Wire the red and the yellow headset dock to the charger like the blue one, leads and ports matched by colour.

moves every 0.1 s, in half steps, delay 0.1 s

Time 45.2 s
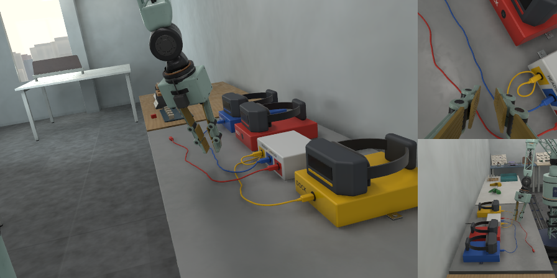C518 R486583513518595526594491467030e455393451

R461494595507474508500
R472492581508480507500
R476492576508482507500
R470494584509480508500
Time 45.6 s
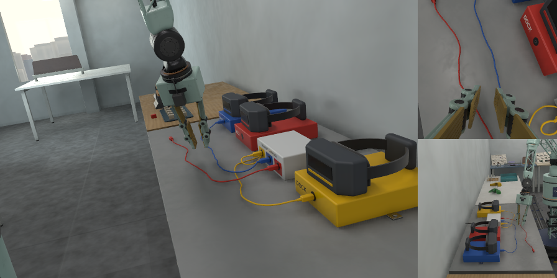C518 R478584529509594532598496483030e453397454

R460496597514474508500
R454498607517470507500
R449498619518468508500
R451500615519468507500
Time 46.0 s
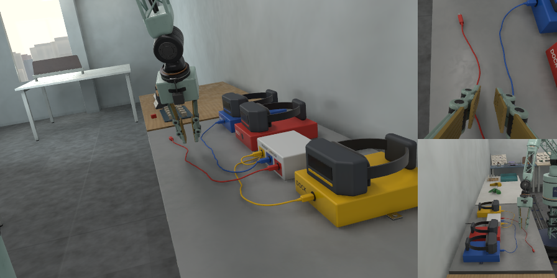C518 R467584550498592540600501503030e451404459

R451500608521470508500
R451498608524470507500
R452502606525470505500
R457502593525474505500
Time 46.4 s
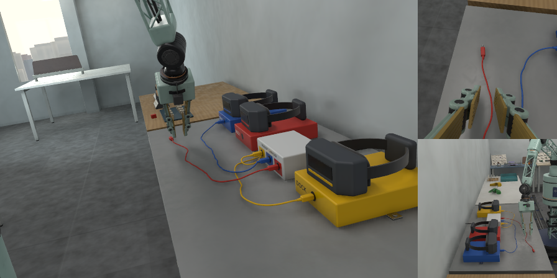C518 R456584572485586550597502526030e449416465

R467502573521480503500
R482500547517488503500
R494500522
hold
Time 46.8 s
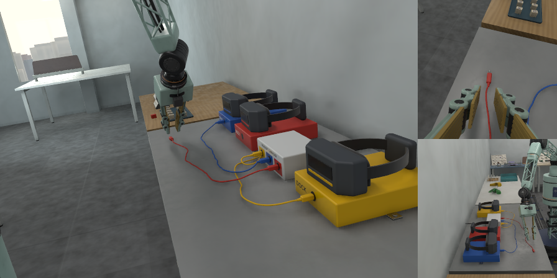C518 R451584583479580556593500536030e449422468

R503502499
R503502499502500501500
R498508511502500501497
R491518532
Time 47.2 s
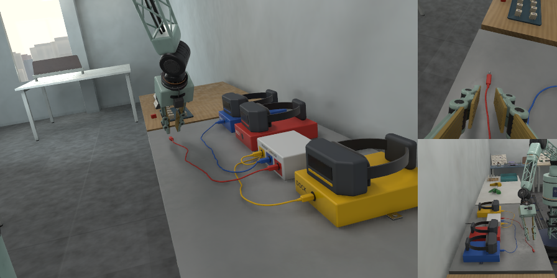C518 R451585584478579557593500536030e449423468

R482532550500498500493
R478540561
R480542553
R487538534
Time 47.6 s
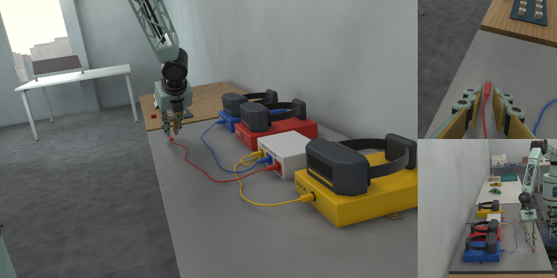C518 R447593595477580555593501537023e446436473

R495524516
R500512507
R501504503503500499500
hold
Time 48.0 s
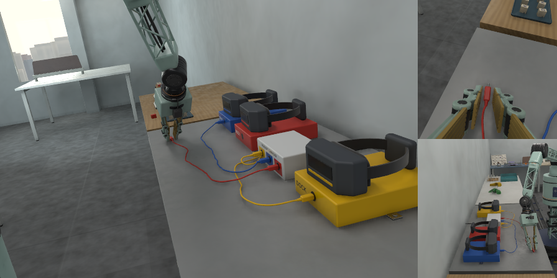C518 R446597597477579556593500537023e446440475

hold
hold
R500500500500500500477
hold
hold
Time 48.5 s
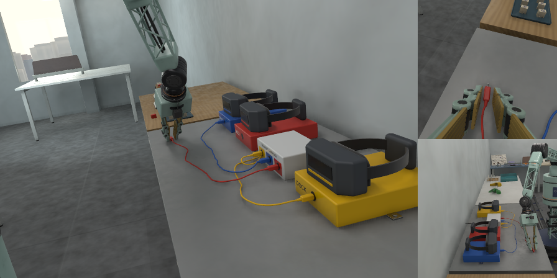C518 R446597597477579557593500537022e446441475

hold
hold
hold
hold
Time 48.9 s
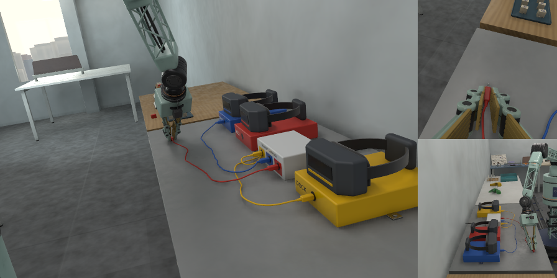C518 R446597597477579557593500537012e446441475

hold
R503474499500506500500
R505450496498514499500
R515440483494524499500
R525452473491534499500
R533470468490538501500
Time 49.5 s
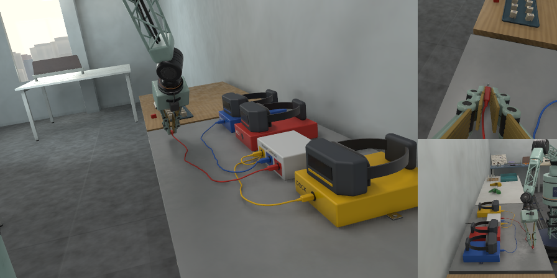C518 R449587595485580558597501524012e443428472

R537486464490538501500
R541500461491538499500
R542500460491538499500
R541502457490538497500
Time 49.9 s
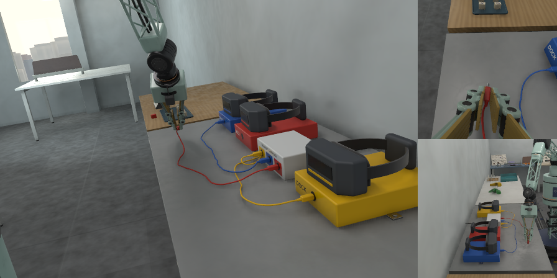C518 R458584588499583556600504496012e441420469

R541504457490540497500
R541504454493540496500
R542504452493540496500
R541504454496540495500
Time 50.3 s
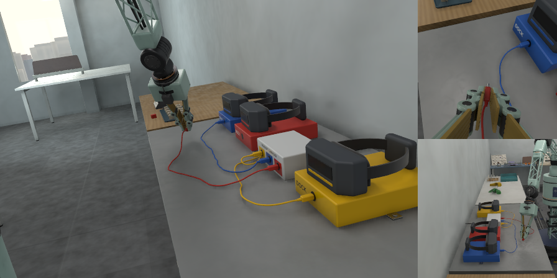C518 R467584579515586550595502468012e438417468

R541504457496540495500
R543504458496540495500
R542504455496540495500
R542502460500540493500
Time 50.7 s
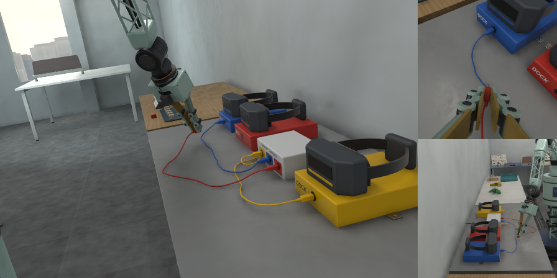C518 R476585570529586541581500442012e437415468

R542502460500540493500
R543502462500540493500
R544504463500540493500
R546508469501540491500
